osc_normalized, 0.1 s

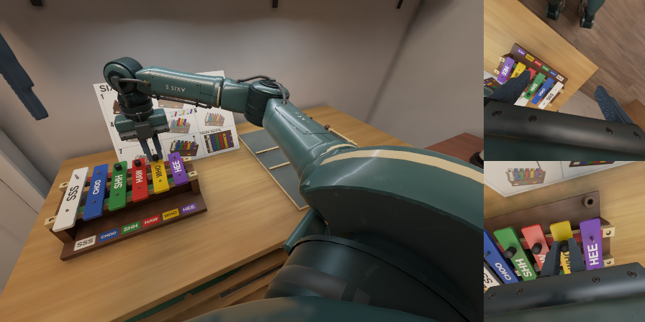R 548 -218 126, -1 0 -100, -41 -91 1, 15. L 352 -2 369, 0 0 -100, 0 100 0, 110. Base. Head -48 38. Camera 87 -64 440, 52 -59 -62, -75 -67 0

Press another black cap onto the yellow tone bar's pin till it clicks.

[0.001, 0.001, -0.002, 0.000, 0.000, 0.000, 0.85, 0.000, 0.000, 0.000, 0.000, 0.000, 0.000, -1.00, 0.000, 0.000, 0.000, 0.000, 0.000]
